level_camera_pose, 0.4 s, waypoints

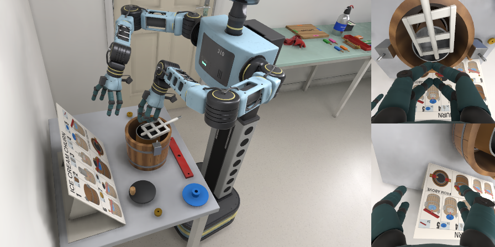R -238 724 887, -26 93 -25, 67 -1 -74, 100, tips 18 -58 131, 19 58 131, -19 58 131, -19 -59 131. L -75 728 827, -33 93 -16, 39 -2 -92, 0, tips 19 5 129, 19 -8 132, -19 -6 131, -19 7 131. Base. Camera 952, 8 66 75, 99 -12 0
R440681472474593475567499426100t500500500i500500500m500500500r500500500 L481682457467593484539498408000t500500500i500500500m500500500r500500500 B500500500

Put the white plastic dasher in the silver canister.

L481685457t500489496i500524487m500523488r500477487
